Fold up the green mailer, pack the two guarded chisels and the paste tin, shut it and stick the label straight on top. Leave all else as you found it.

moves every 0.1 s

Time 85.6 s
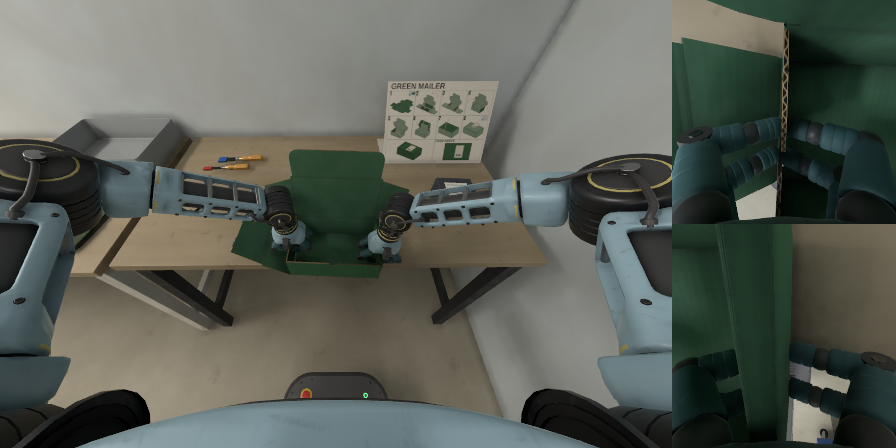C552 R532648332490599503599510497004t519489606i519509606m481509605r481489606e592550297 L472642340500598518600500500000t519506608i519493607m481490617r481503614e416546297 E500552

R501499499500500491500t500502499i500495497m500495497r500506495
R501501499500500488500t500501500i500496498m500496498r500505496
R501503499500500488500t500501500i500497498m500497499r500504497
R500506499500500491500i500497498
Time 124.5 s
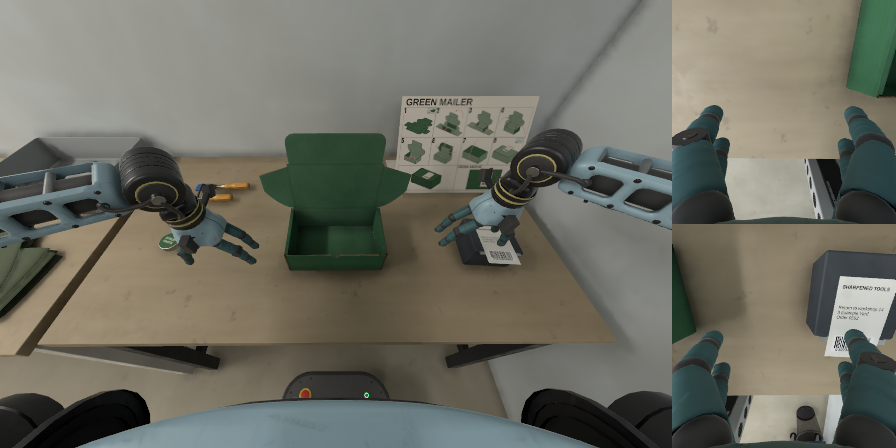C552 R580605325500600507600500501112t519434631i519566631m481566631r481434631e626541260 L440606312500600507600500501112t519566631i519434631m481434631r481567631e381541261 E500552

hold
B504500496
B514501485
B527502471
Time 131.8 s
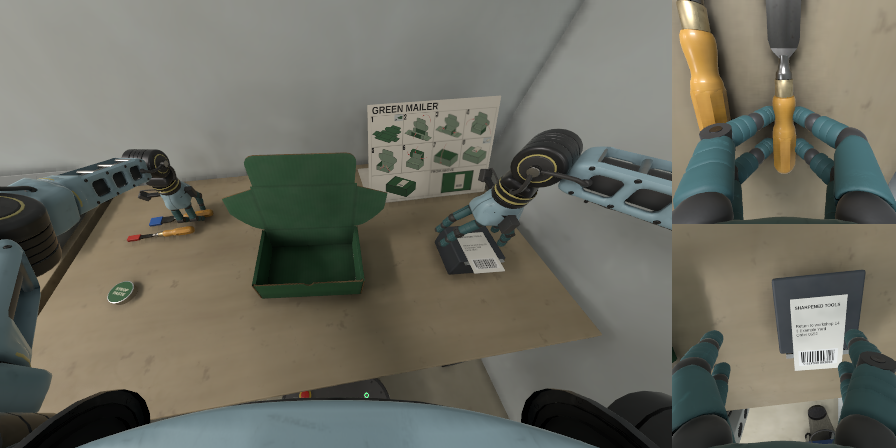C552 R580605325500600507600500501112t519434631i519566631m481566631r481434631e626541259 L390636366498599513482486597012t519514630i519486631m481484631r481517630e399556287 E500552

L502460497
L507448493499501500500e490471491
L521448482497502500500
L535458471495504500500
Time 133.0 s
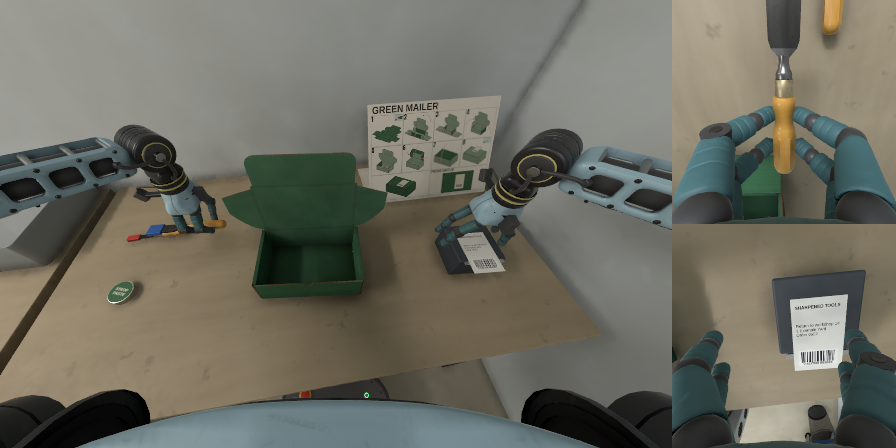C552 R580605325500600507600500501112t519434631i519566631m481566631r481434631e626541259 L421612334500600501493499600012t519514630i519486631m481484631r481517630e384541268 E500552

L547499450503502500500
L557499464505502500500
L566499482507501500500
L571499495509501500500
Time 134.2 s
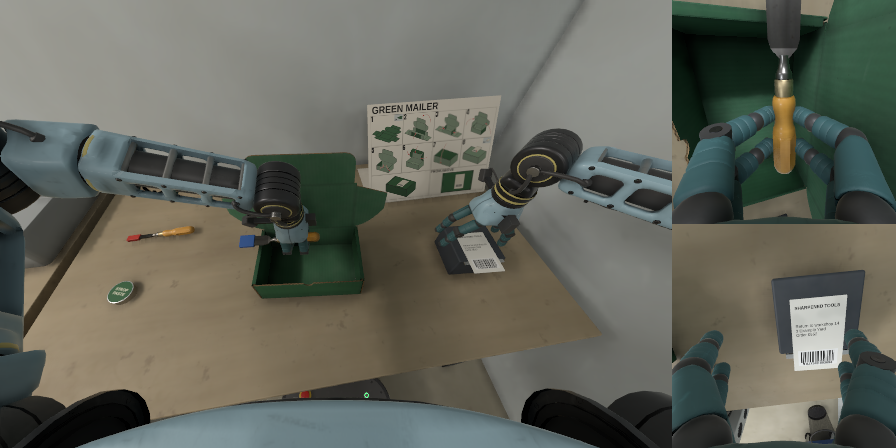C552 R580605325500600507600500501112t519434631i519566631m481566631r481434631e625541259 L482611327498596529495471595012t519514630i519486631m481484631r481517630e414531294 E500552

L557516507509500499500
L540529506506500499500
L522539506
L509544506
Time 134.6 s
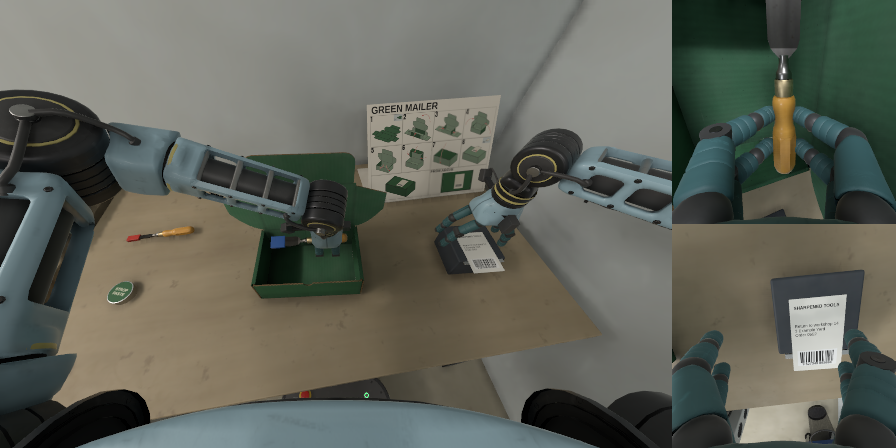C552 R580605325500600507600500501112t519434631i519566631m481566631r481434631e625541259 L497618329497593536495463593012t519514630i519486631m481484631r481517630e429536300 E500552

L503540504
L501534503e511519505
L500528501e508513503
L499523500
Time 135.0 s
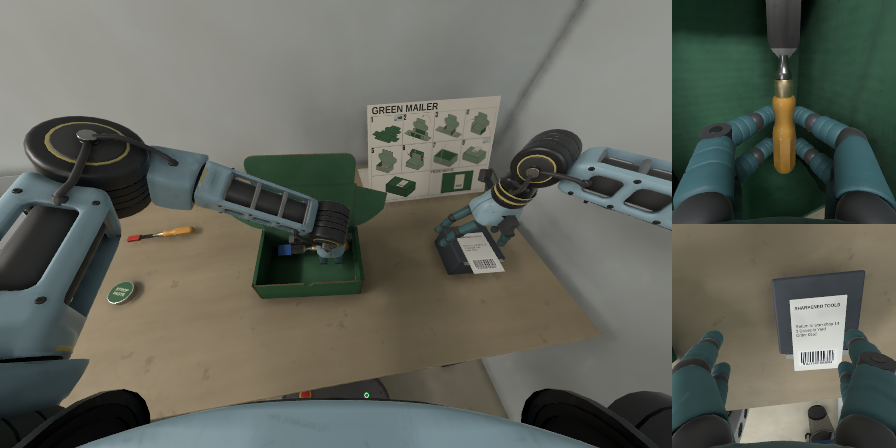C552 R580606325500600507600500501112t519434631i519566631m481566631r481434631e625541259 L498631331498593537495463593012t519514630i519486631m481484631r481517630e433543302 E500552

L499515500
hold
hold
L499500499i500532480
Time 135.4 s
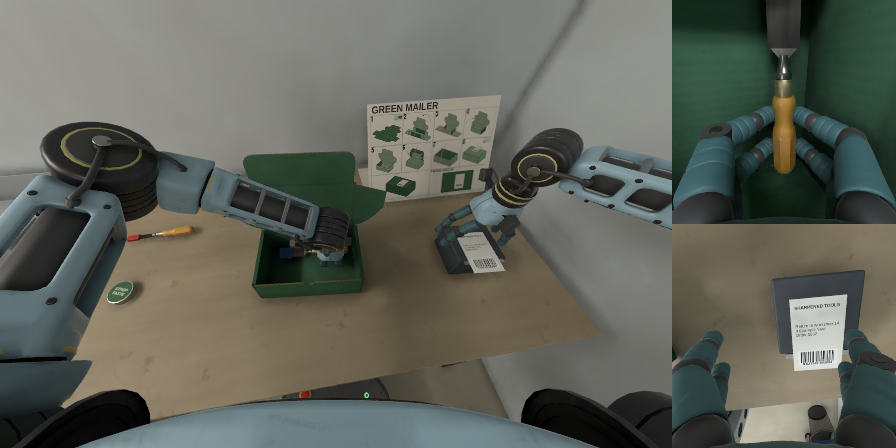C552 R580605325500600507600500501112t519434631i519566631m481566631r481434631e625541259 L498634331498593537495463593012t519514630i519486631m481484631r481517630e434544303 E500552

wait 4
L498500499
hold
hold
L499499499
hold
hold
Lt500490496i500518492m500518492r500483493
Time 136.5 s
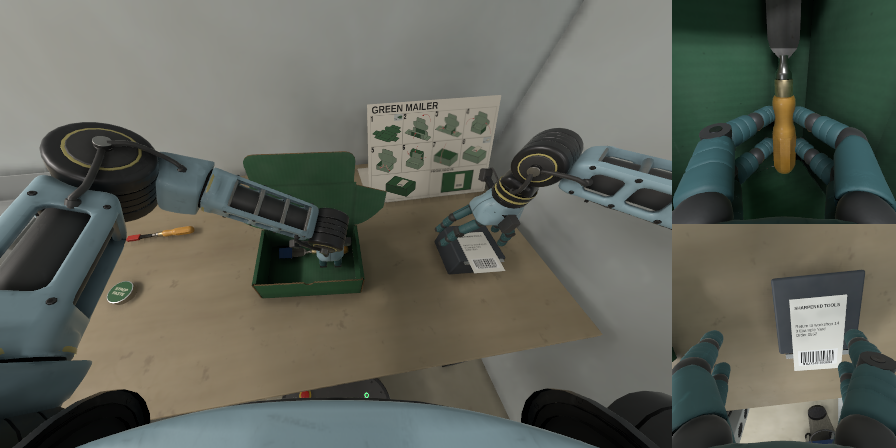C552 R580605325500600507600500501112t519434631i519566631m481566631r481434631e625541259 L498634331498593537495463593012t519514630i519486631m481484631r481517630e433544303 E500552

Lt500499500i500499500m500501500r500501500
Lt500502500i500498500m500498500r500502500
Lt500504500i500496500m500496500r500504500
Lt500507500i500494500m500494500r500506500
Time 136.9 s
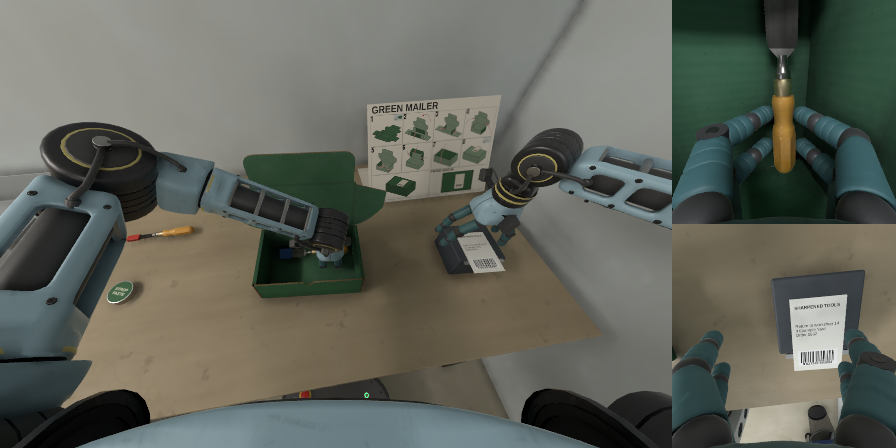C552 R580605325500600507600500501112t519434631i519566631m481566631r481434631e625541259 L498634331498593537495463593019t519517630i519482631m481480631r481520631e433544303 E500552

Lt500507500i500493500m500494500r500506500
L499499499i500495500m500497500r500505500
Li500498500
Lt500501501r500499500
hold
L499499499t500498500i500505499m500505499r500496499
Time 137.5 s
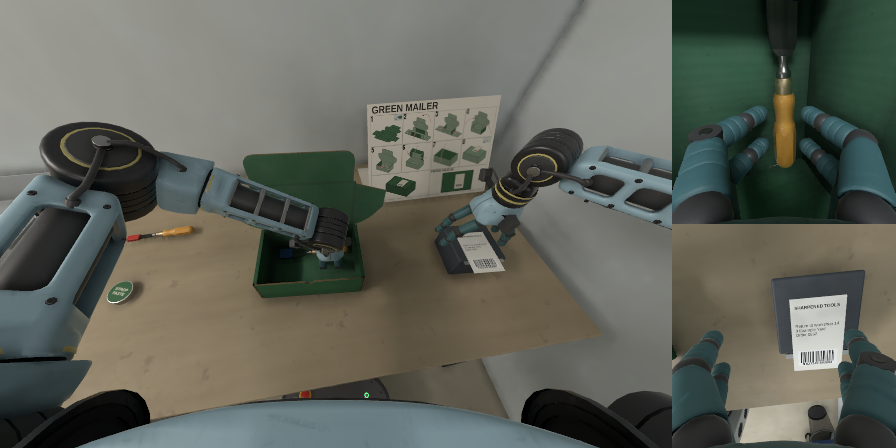C552 R580605325500600507600500501112t519434631i519566631m481566631r481434631e625541259 L498634331498593537495463593030t519524631i519477631m481477631r481524631e434544303 E500552

L499498499t500499500i500499500m500501500r500499500
L499492498t500500499i500499500m500499500
L499482497t500501500m500498500
L499470495
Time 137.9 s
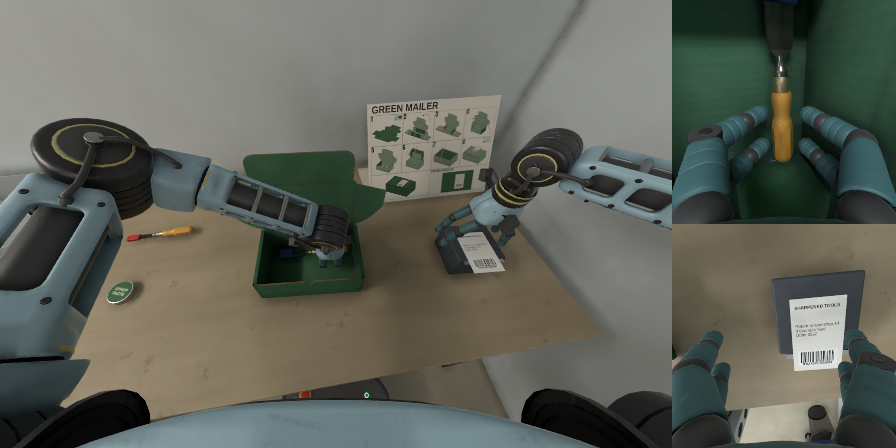C552 R580605325500600507600500501112t519434631i519566631m481566631r481434631e625541259 L498631331498593537495463593030t519523631i519477631m481477631r481523631e433543302 E500552

L499459493
L500451492
L500445491
L499452492e492474492
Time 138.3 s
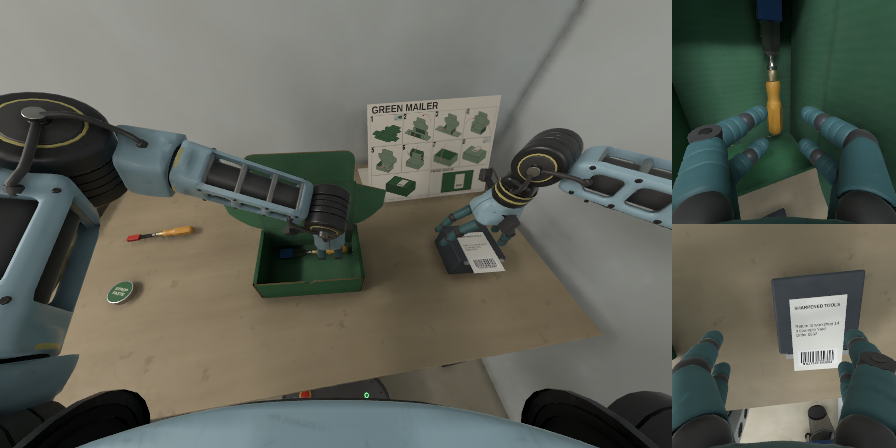C552 R580605325500600507600500501112t519434631i519566631m481566631r481434631e625541259 L498615329498593537495463593030t519523631i519477631m481477631r481524631e429536300 E500552

L499468494
L499485497
hold
hold
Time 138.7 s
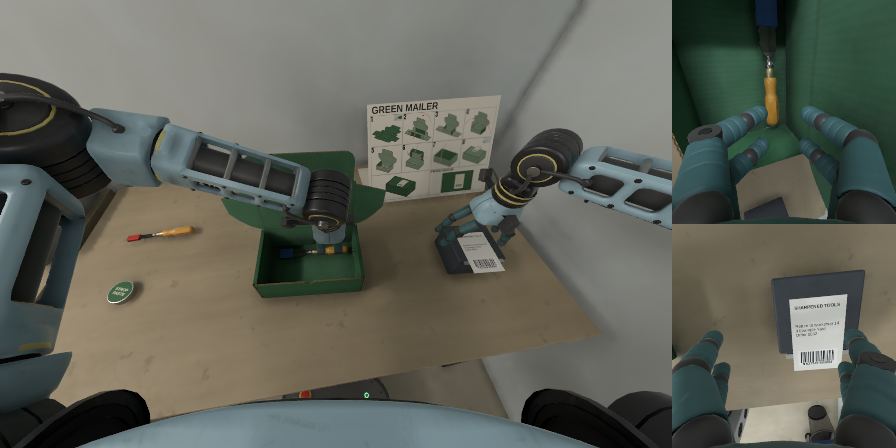C552 R580605325500600507600500501112t519434631i519566631m481566631r481434631e625541259 L498610328498593537495463593030t519523631i519477631m481477631r481524631e428531299 E500552

hold
L476500496497500500500t500506500i500493500m500493500r500506500
L453500494494499499500t500509500i500491500m500491500r500509500
L434501491491498499500
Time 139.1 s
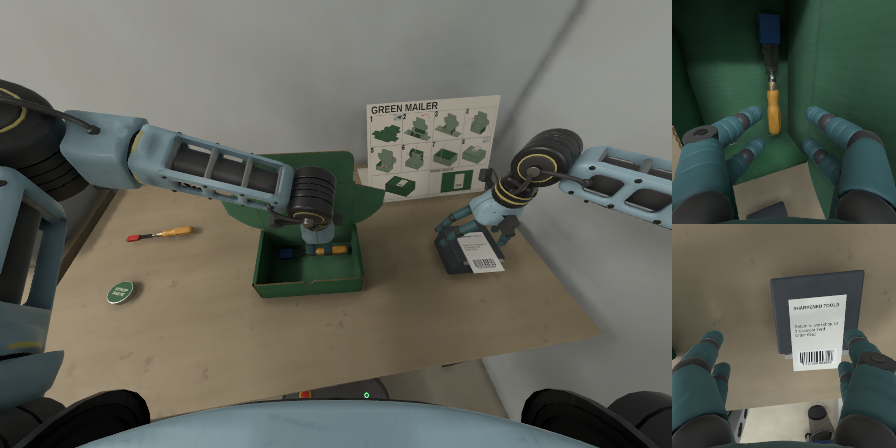C552 R580605325499600507600501501112t519434631i519566631m481566631r481434631e625541259 L490610327498594534494466594042t519530631i519471631m481471631r481529631e422531297 E500552

L426501490489498499500
L425502490488498499500e437505464
L425502490488498499500
L426502490488498500500
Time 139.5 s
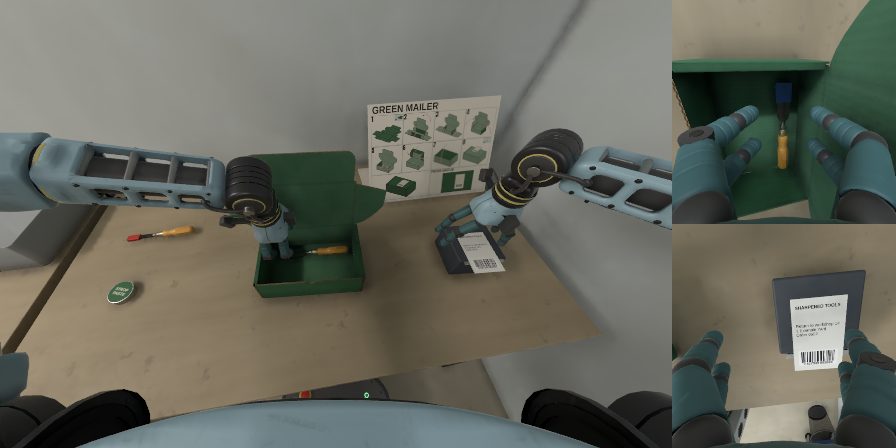C552 R580605325499600507600500501112t519434631i519566631m481566631r481434631e626541259 L470610324499597523492477597048t519532631i519468631m481468631r481532631e402533287 E500552

L425502489488498500500
L425502489488498500500
L425502491489498500500
L425502497489498500500e471515458
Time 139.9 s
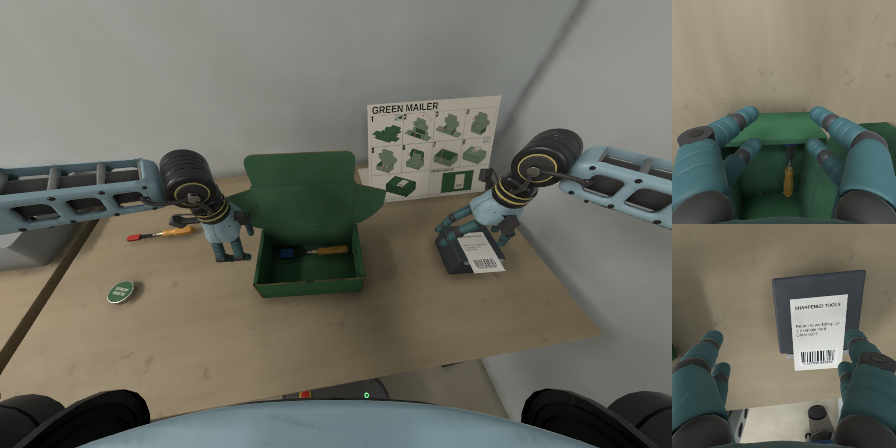C552 R580605325499600507600500501112t519434631i519566631m481566631r481434631e626541259 L446611321500599511490489599048t519532631i519468631m481468631r481532631e387538271 E500552

L428501506490498500500e481511469
L436501524492497500500e493503488
L446501541494497500500
L453501553497497501500
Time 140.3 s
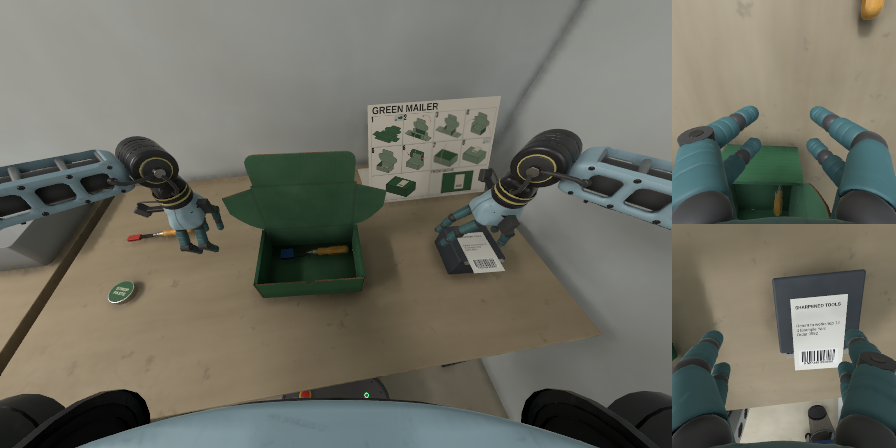C552 R580605325500600507600500501112t519434631i519566631m481566631r481434631e626541260 L424612329501600500487500599048t519532631i519468631m481468631r481532631e383541265 E500552

L455502557499497501500
L450505550500497501500
L441507539501497501500
L433509527501497501500
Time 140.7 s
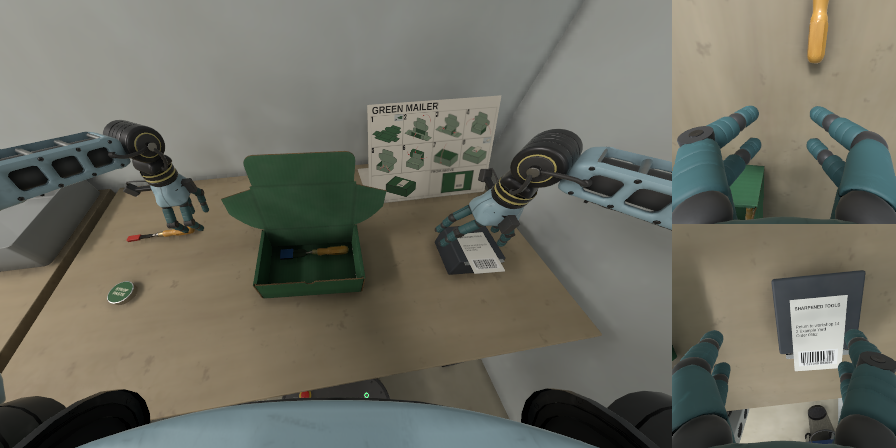C552 R580605325500600507600500501112t519434631i519566631m481566631r481434631e626541259 L407614344501600499484501599048t519532631i519468631m481468631r481532631e387541272 E500552

L429510518502497501500
L427511514501497501500
L430511511501497501500
L449509507
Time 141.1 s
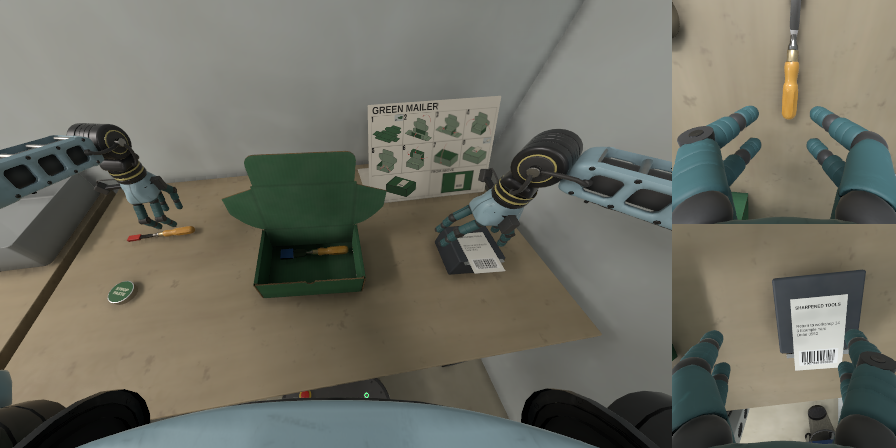C552 R580605325500600507600500501112t519434631i519566631m481566631r481434631e626541259 L385617349501600499481501598048t519532631i519468631m481468631r481532631e388544274 E500552

L470505503
L488501501
hold
hold
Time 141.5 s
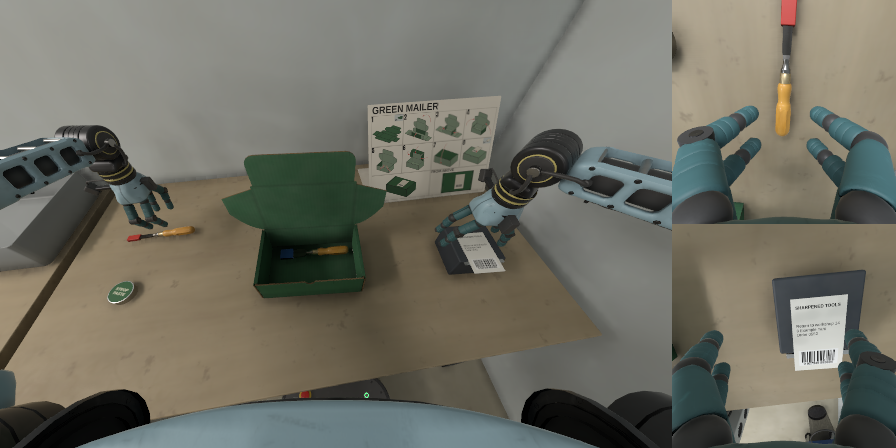C552 R580605325500600507600500501112t519434631i519566631m481566631r481434631e626541259 L380618349500600500480501598048t519532631i519468631m481468631r481532631e388546275 E500552

hold
L501512500500501500500t500495500i500505500m500505500r500495500
L501525500500502500500
L502534500500503500500t500495500e508509509
L501535500501503500500t500498500i500503500m500503500r500497500e507510510
